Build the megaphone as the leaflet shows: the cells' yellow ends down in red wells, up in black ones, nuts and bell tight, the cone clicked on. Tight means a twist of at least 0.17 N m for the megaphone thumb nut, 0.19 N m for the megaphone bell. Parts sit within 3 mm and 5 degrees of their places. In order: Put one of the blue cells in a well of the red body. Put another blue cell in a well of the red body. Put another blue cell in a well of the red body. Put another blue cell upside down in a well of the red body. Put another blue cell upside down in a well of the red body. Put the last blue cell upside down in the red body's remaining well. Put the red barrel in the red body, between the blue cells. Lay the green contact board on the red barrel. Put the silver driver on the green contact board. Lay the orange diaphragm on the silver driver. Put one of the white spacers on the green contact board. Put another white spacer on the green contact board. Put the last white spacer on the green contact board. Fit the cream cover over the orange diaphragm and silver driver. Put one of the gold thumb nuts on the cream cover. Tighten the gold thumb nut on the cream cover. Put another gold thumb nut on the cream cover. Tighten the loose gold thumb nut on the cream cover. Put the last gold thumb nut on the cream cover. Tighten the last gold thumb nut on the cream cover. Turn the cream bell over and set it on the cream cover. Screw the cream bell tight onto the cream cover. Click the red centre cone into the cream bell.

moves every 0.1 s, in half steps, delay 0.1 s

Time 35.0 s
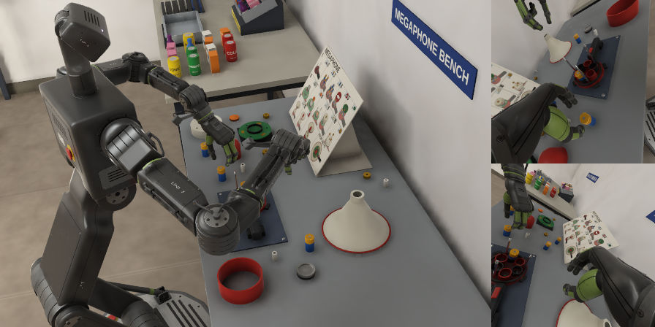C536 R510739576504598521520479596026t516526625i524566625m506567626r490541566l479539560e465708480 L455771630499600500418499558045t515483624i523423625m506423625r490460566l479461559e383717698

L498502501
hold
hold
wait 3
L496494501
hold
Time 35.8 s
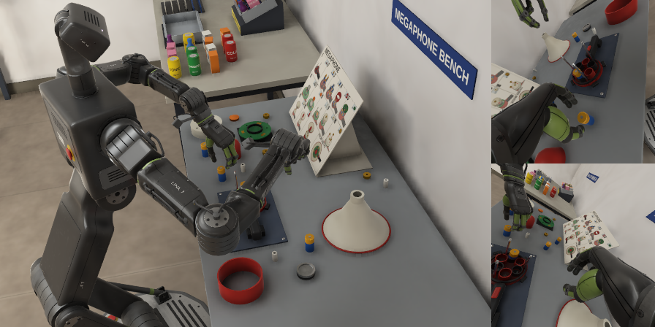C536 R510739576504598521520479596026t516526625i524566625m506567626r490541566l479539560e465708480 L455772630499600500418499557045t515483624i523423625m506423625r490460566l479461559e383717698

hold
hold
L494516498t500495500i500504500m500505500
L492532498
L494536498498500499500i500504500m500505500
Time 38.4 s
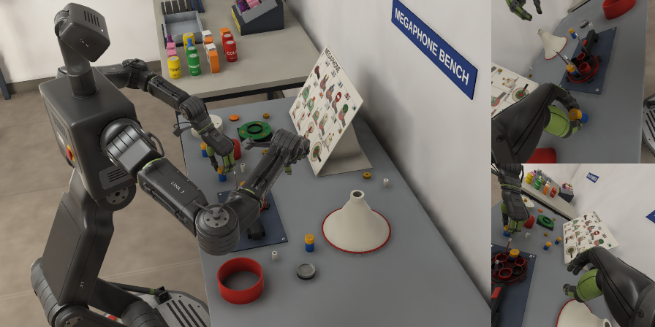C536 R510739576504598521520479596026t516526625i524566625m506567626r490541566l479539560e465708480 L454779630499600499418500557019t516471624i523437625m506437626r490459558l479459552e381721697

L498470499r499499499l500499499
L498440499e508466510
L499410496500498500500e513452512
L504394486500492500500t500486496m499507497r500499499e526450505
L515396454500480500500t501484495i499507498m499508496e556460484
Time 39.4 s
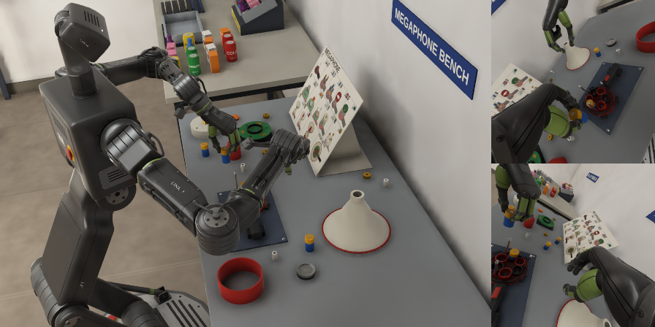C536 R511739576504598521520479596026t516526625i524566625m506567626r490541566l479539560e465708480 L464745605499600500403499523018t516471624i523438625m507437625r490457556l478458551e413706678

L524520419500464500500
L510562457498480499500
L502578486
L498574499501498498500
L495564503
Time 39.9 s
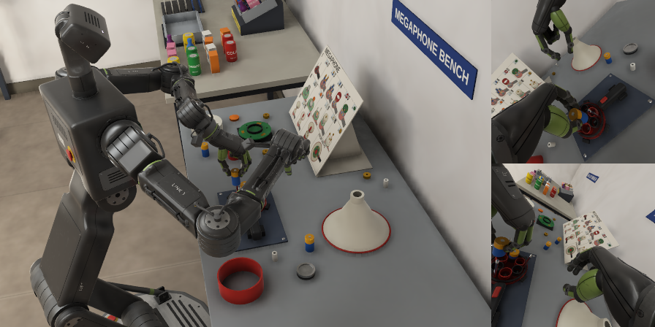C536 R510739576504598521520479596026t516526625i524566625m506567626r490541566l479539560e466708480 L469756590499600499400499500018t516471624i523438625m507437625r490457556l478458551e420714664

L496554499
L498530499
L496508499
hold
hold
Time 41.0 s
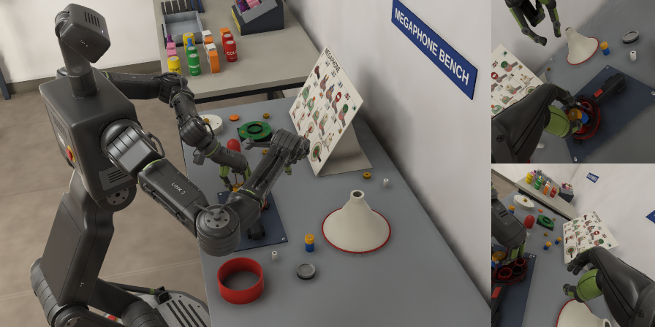C536 R510739576504598521520479596026t516526625i524566625m506567626r490541566l479539560e466708480 L469767590502600499400502500018t516471624i523438625m507437625r490457556l478458551e419720664

L498508501
L498508501
L498508501
L498508499
L498508499
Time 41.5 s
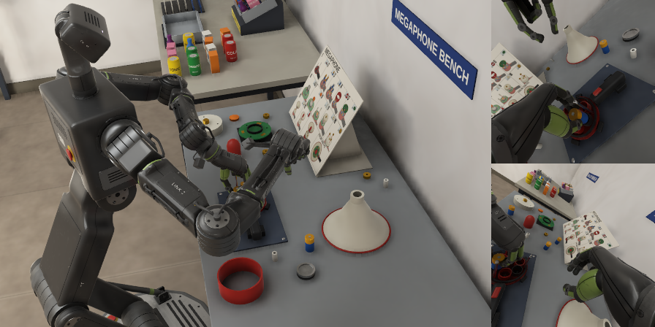C536 R510739576504598521520479596026t516526625i524566625m506567626r490541566l479539560e466708480 L469770590502600499400502500018t516471624i523438625m507437625r490457556l478458551e418721663

L498508499
L498508501
L498508501
L498508501
L498508501
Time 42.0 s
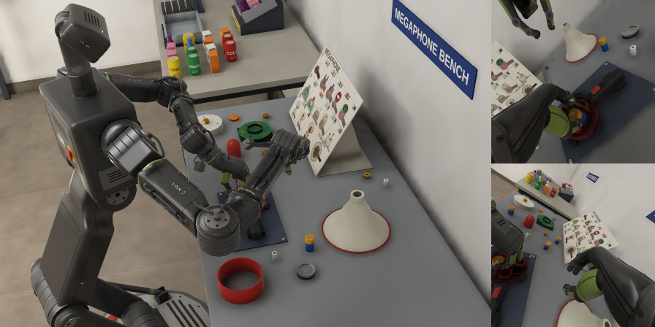C536 R510739576504598521520479596026t516526625i524566625m506567626r490541566l479539560e466708480 L469773590502600499400502500018t516471624i523438625m507437625r490457556l478458551e417723663

L498508501
L496508499
L496508499
L498506499
L498504501
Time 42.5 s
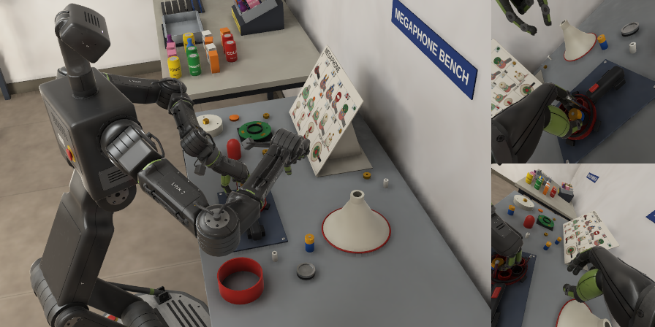C536 R510739576504598521520479596026t516526625i524566625m506567626r490541566l479539560e466708480 L469776590502600499400502500018t515471624i523438625m507438625r490457556l478458551e417724663

L498498501
hold
hold
hold
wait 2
Lt501491498i500504499m499504499
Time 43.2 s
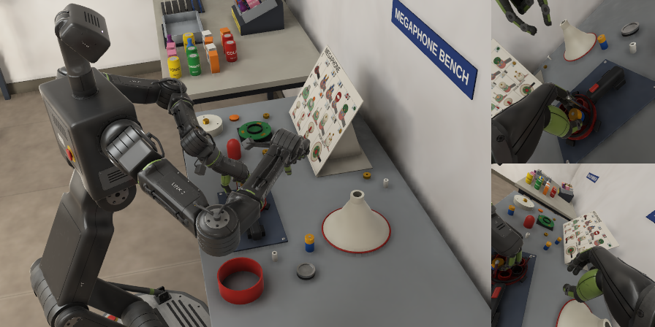C536 R510739576504598521520479596026t516526625i524566625m506567626r490541566l479539560e466708480 L469775590502600499400502500019t516472625i524437626m506437626r490457556l478458551e417724663

Lt500501500i500501500m500501500
Lt500502500i500498500m500498500
Lt500503500i499496500m501497500
hold
Li500498500m500498500
Lt500499500r500502503l501502502
Lt500499500r500501503l501502503
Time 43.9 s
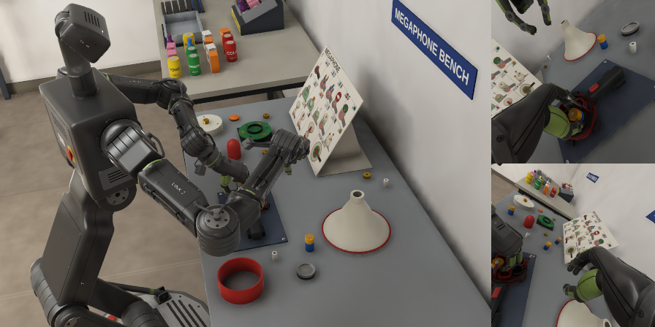C536 R510739576504598521520479596026t516526625i524566625m506567626r490541566l479539560e466708480 L469776590502600499400502500025t515474625i523434625m507434626r490457557l478459551e417724663

L496484501i500499500r500502506l500502506
L496462501m500499500
L498442501l500501503
L498432499r500500502l501500502
L498430499r500500502
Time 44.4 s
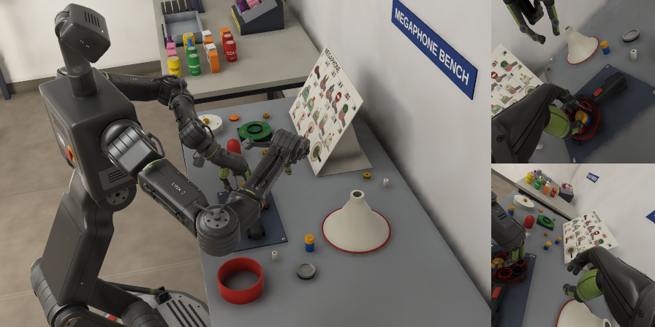C536 R510739576504598521520479596026t516526625i524566625m506567626r490541566l479539560e466708480 L469765590502600499400502500026t516473625i523433626m507433626r490459563l478461558e419720664

L496436501r500500502l501500502e512466501
L496452501r500500502l500500501e510470501
Ll500500501
L498494499r500501501
hold
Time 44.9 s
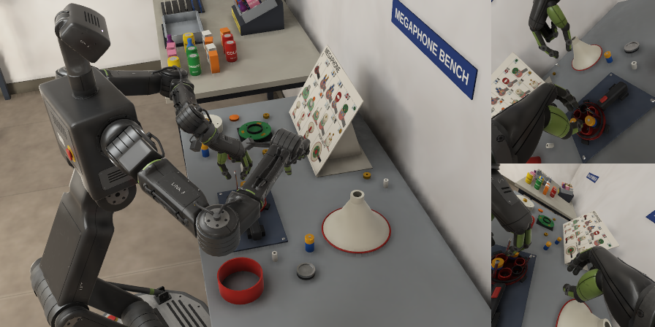C536 R510739576504598521520479596026t516526625i524566625m506567626r490541566l479539560e465708480 L469755590502600499400502500026t516473625i523433626m507433626r490460566l479461560e420714664

hold
L498498501
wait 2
R510496480 L512488524501508498500t499510500i500491500m500491500
R524496459 L529482552500518500500
R534496443501500498500 L547486579500528500500
R540496436 L559494597500536500500t500503500i500497500
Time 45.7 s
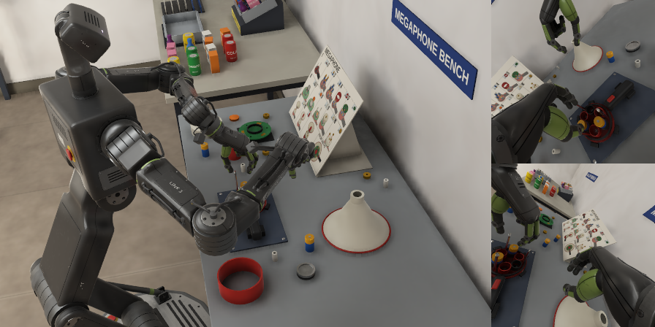C536 R515738568505598521520478596026t516526625i524567625m506567626r490541566l479539560e463703477 L475753599502600499401502512043t515482625i523424626m507424626r490460566l479461560e416712672

R536496445501502498500 L565498605500540500500
R523496461 L567502605500540500500
R510498478 L565510605500540500500
L562522600502538501500
L552548585502532499500
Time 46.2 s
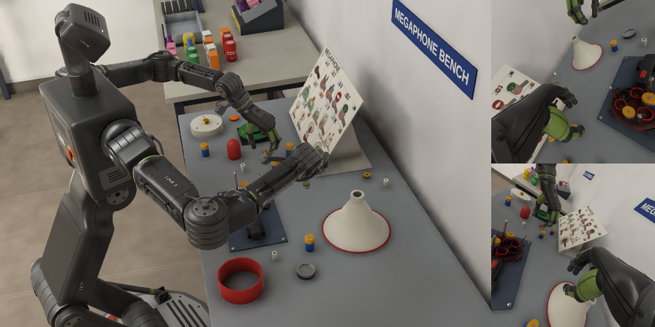C536 R522738559506598521521478595026t516526625i524567625m506567626r490541566l479539560e461697475 L493756627499600499412500547045t515483625i524423626m507424626r490460566l479461560e409709682

L538570564501524498500
L520570534501514498500
L503556511e504522486
R496496499 L496532499e502512492
hold
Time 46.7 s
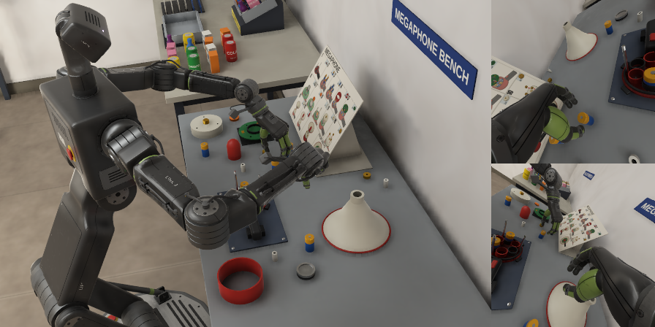C536 R522738559506598521521478595026t516526625i524567625m506567626r490541566l479539560e461697475 L499772636500600500418500557045t515483625i524423626m507424626r490460566l479461560e410716678

hold
L498498501
hold
hold
hold
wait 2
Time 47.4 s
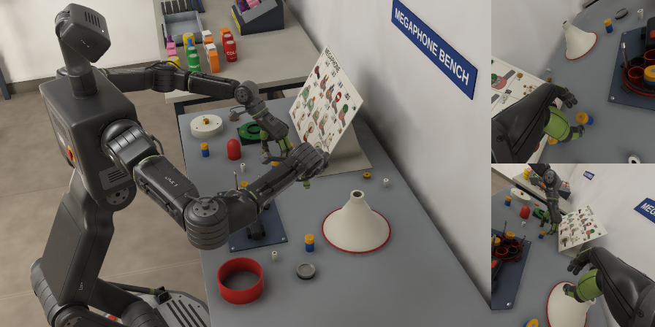C536 R522738559506598521521478595026t516526625i524567625m506567626r490541566l479539560e461698475 L499772636500600500418500557045t515483625i524423626m507424626r490460566l479461560e410717678

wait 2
L498514499t500493500i500505500m500506500
L498530499499500502500
L496534499i500506500m500506500
L498528501t500495500i500506500m500506500
L498516501t500495500i500506500m500506500
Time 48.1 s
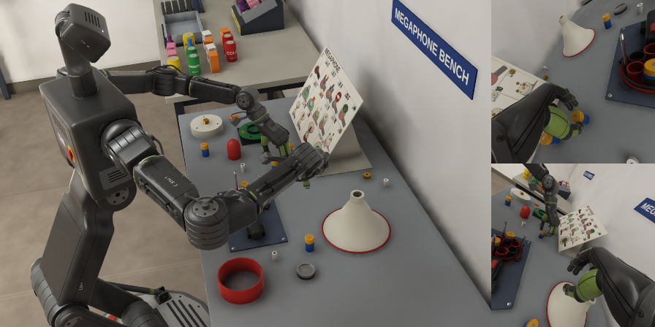C536 R522738559506598521521478595026t516526625i524567625m506567626r490541566l479539560e461698475 L499779636499600500418499557030t515476625i524430626m507431626r490460566l479461560e410720676

Lt500495500i500506500m500506500
L496498499t500495500i500506500m500506500
Lt500495500i500506500m500506500
Lt500500499m500501499
Lt501492498i500503499m499504498l500500499
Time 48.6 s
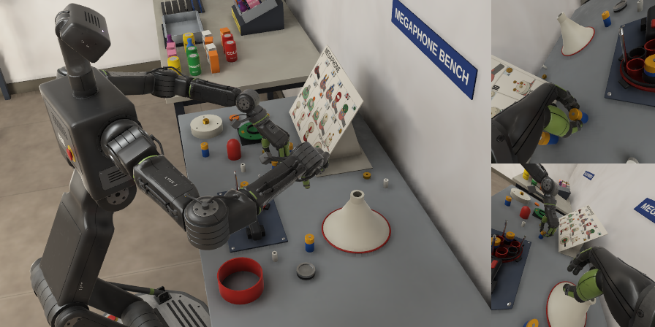C536 R522738559506598521521478595026t516526625i524567625m506567626r490541566l479539560e461698475 L499779636499600500418500557020t515473625i524437626m507437626r490460566l479461560e410721676

Lt502485496i499505498m499506497r500500497l500500497
Lt502482495i499506497m499507497l501500497
Lt501486496i499505498m500506498r500500497
Li499506498r500500497l501499497
Lt501488497
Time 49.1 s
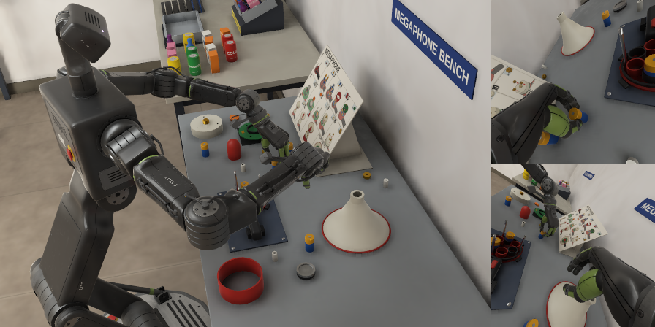C536 R522738559506598521521478595026t516526625i524567625m506567626r490541566l479539560e461698475 L499780636499600500418499557018t515471624i524437625m506438626r490460562l479461556e410721676

Lr500500497l500500498
L498494499r500499497l500500498
L498470499
L497440497500502500500
L491416481501512498500r500499498l500499498
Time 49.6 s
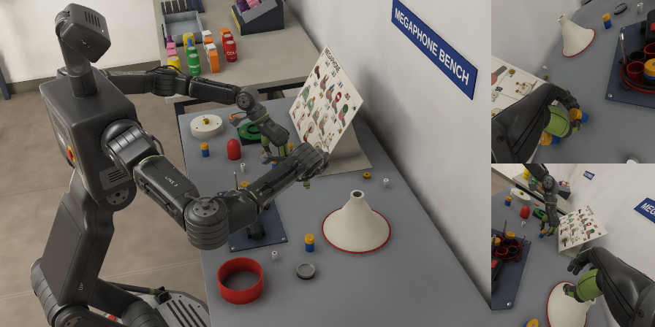C536 R522738559506598521521478595026t516526625i524567625m506567626r490541566l479539560e461698475 L499774635499600500418499558018t515471624i524437625m506438626r490459558l479460553e410718677

L481404457500526500500t501487496m500507497e514456504
R494498498 L469410429500546500500t501485496i499507498m500508497e524458490
L461422407500560500500t501483495i498508497m499509496r499499499l500499499
L456434395500566500500i498509497
L455438390499570502500r500498499
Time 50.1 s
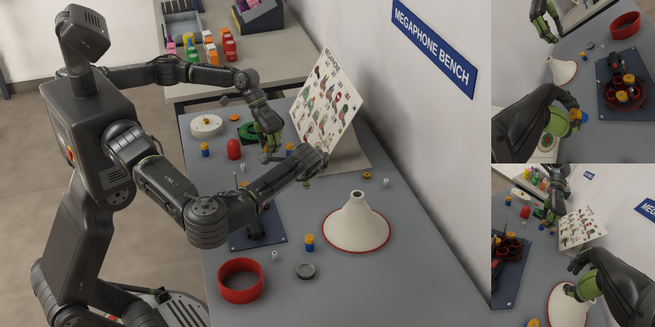C536 R521738559506598521521478595026t516526625i524567625m506567626r490541566l479539560e461697474 L491752615500600500451499587018t515471624i523437625m506438625r490458556l478459551e416709674

L455446390499570502500e548470432
L458462397498566501500e543458433
L468508427498548499500e528474450
L481554457500528500500e515512461
L490574485e505536474
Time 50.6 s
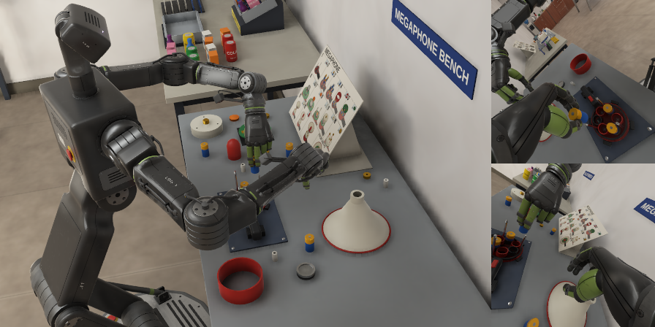C536 R521738559506598521521478595026t516526625i524567625m506567626r490541566l479539560e461697474 L483750592499600501499499600018t515471624i523437625m506438625r490457556l478458551e425704660

R497496503 L495572496e498540485
L498564501e497536487
L496556499e497532487
L496530499
L496508501
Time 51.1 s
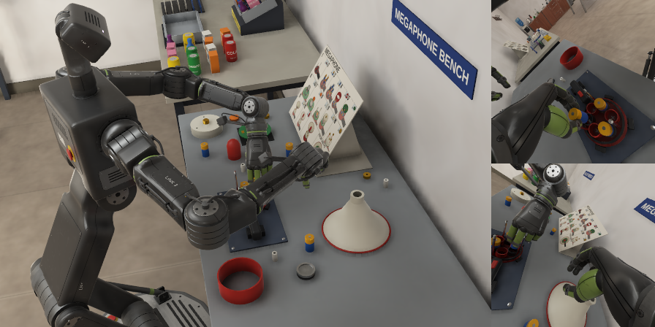C536 R522738559506598521521478595026t516526625i524567625m506567626r490541566l479539560e461697475 L482766592498600500500500600018t515471624i523437625m506438625r490457556l478458551e424712657

hold
hold
hold
L496498501
L496502501499502498500
L496504501497502495500
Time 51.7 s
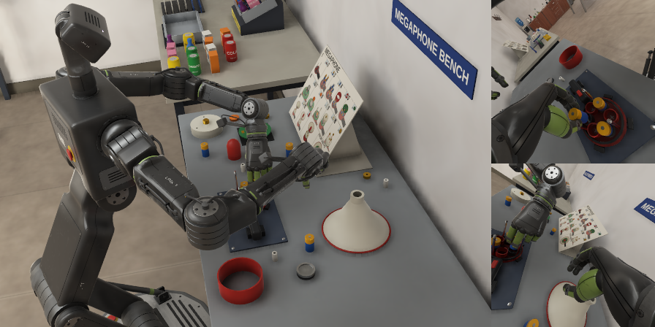C536 R522738559506598521521478595026t516526625i524567625m506567626r490541566l479539560e461697475 L482767592499600500500500600018t515471624i523437625m506438625r490457556l478458551e424713658

L496504501
L496504501499500498500
L496506501499500498500
L498508501
L498508501
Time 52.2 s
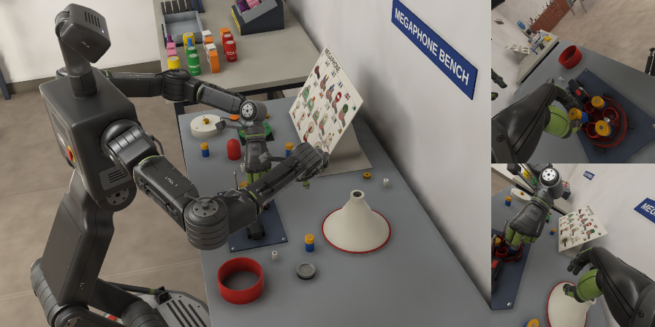C536 R522738559506598521521478595026t516526625i524567625m506567626r490541566l479539560e461697475 L482769592502600498501502600018t515471624i523437625m506438625r490457556l478458551e423715659

L498508501
L498510501
L496510501t500483495
L496508501
L498508501
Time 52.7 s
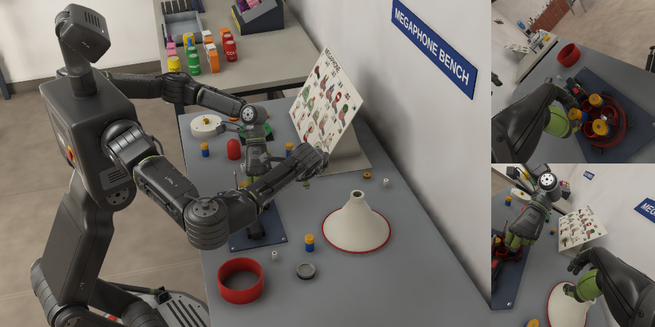C536 R522738559506598521521478595026t516526625i524567625m506567626r490541566l479539560e461697475 L482772592502600498501502600018t514471624i523437625m506438625r490457556l478458551e422716658

L498508499
L498508499
L498508501
L496508501
L496508501
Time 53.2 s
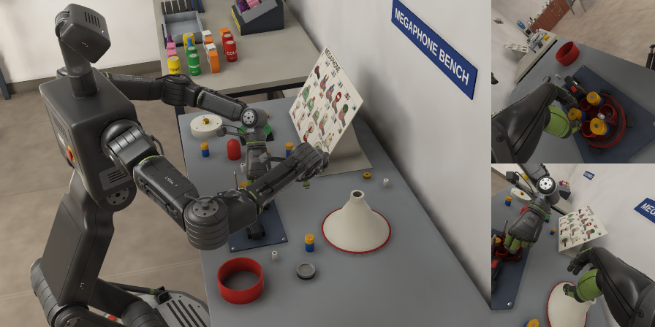C536 R522738559506598521521478595026t516526625i524567625m506567626r490541566l479539560e461697475 L482775592502600498501502600018t514471624i523437625m506438625r490457556l478458551e422718657

L498506501
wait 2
L498502501t501487496i499506498m500506497
Lt500496499i500502499m500502499
Lt500501500i500499500m500499500
Lt500503500i500497500m500497500
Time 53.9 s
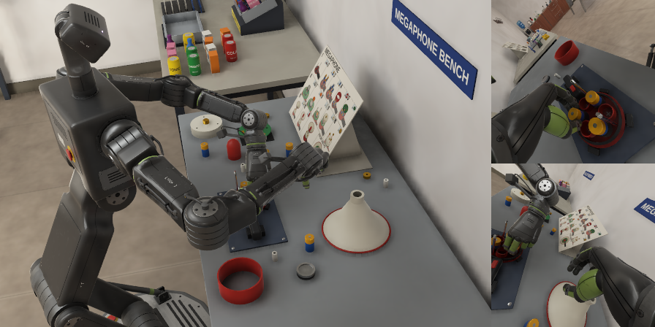C536 R521738559506598521521478595026t516526625i524567625m506567626r490541566l479539560e461698475 L482776592502600498501502600020t514472624i524436625m506437625r490457556l478458551e422719657

Lt500503500
Li500498500
L496494499
L496480501m500498500r500501502l500501501
L498464501t501500500r500502506l501502505
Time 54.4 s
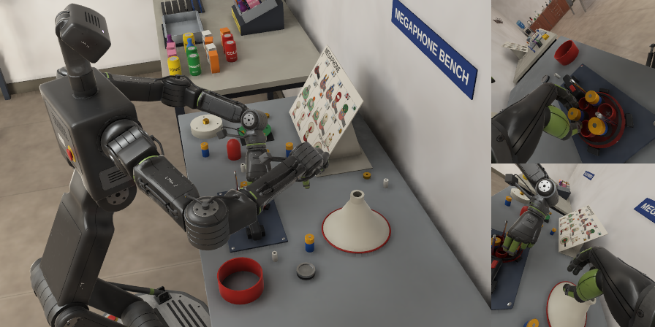C536 R522738559506598521521478595026t516526625i524567625m506567626r490541566l479539560e461697475 L482775592502600498501502600025t514474624i524433625m506434625r490457556l478459551e422718657

L498452501r500501504l500501504e506470508
L496446499i500499500r500503504l501501506
L498444501r500502504
L498442501l501501504
L498448501l500500502
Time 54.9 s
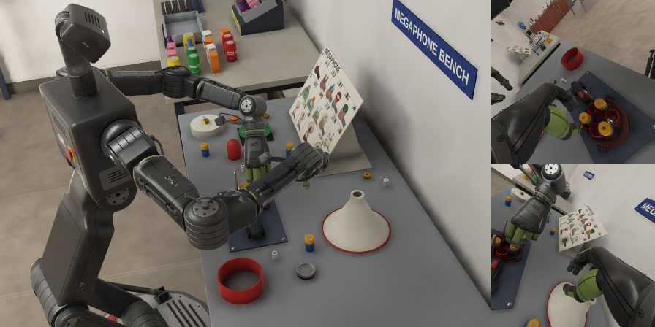C536 R522738559506598521521478595026t516526625i524567625m506567626r490541566l479539560e461697475 L482761592502600499501501600026t515474624i524433625m506433625r490460564l479461558e423711660

L496458499r500500502
L496476501
Lr500499501
hold
L498498499
hold
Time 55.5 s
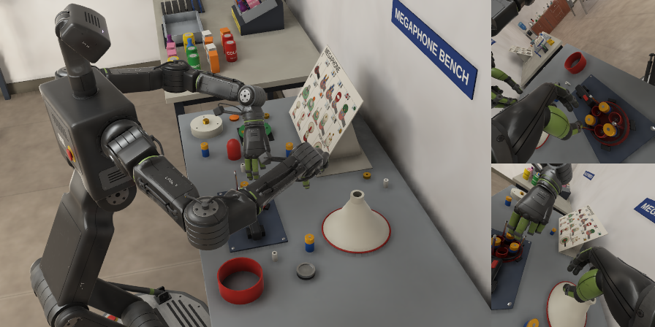C536 R522738559506598521521478595026t516526625i524567625m506567626r490541566l479539560e461697475 L482756592502600499501501600027t515474624i524433625m506433625r490460565l479461559e424708660

hold
hold
R496520484494488500500t499491499i500510500m500510499
R494544467487476501500
R492568454481466501500t500492500m500507500
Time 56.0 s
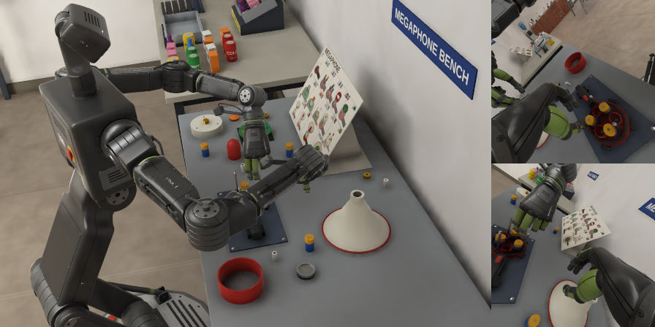C536 R521743555504598517513483598039t515520624i524574625m506575625r490541566l479539560e462701475 L482756592502600498501502600027t515474624i524433625m506433625r490460566l479461559e424708660

R491582448477460500500
R490590452479462501500
R492588461484470500500
R494572476490482499500
R494552490494492500500 L496496501
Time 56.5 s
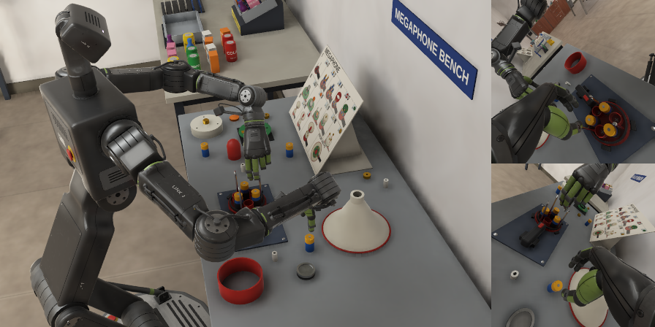C536 R520766544501600502484498599045t515516625i524576625m506577626r490541566l479539560e464713480 L482756592502600498501501600027t515474624i524433625m506433625r490460566l479461559e424708660

R496526499
hold
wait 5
R498496499
hold
hold
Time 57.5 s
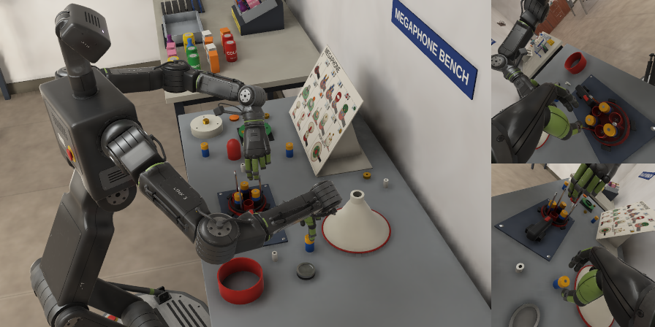C536 R520770543501600500483500599045t515516625i524576625m506577626r490541566l479539560e464715481 L482756592502600499501501600027t515474624i524433625m506433625r490460566l479461559e424708660

R498498501
hold
R498500501t500507500i500496501m500495500
R498514499
R499530498501500498500t500506500i500495500m500494500
R499536498t500505500i500493500m500494500
R498532499t500505500i500493500m500494500
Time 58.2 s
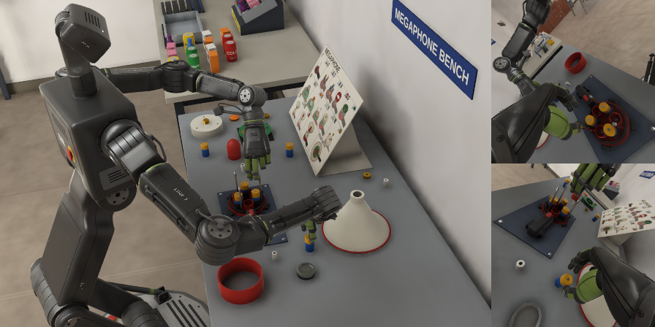C536 R521776543501600501483500599031t515524625i524570626m506570626r490541566l479539560e464718482 L482756592502600499501501600027t515474624i524433625m506433625r490460566l479461559e424708660

R498518501t500505500i500494500m500494500
Rt500505500i500493500m500494500
Rt500505500i500493500m500494500
Rt500500499i499498499m500497499
Rt500508497i499496498m500497498l500500499
